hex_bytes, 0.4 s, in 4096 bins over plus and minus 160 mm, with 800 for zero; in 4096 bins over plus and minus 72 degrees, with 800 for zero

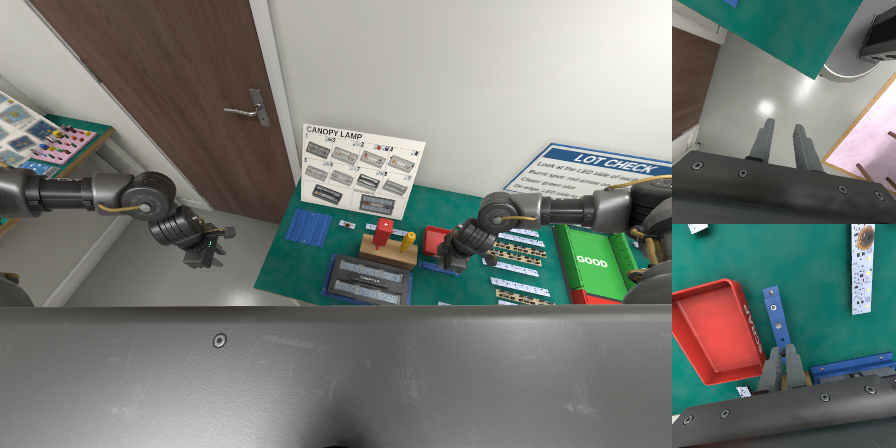R 351 717 247, 0 100 0, -25 0 -97, 8. L -351 640 234, 0 100 0, 1 0 -100, 27. Base. Camera 781, 0 88 48, 100 0 0

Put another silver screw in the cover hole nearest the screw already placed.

7538EB6F980B80453AFFF800800800800800800C0F800800800
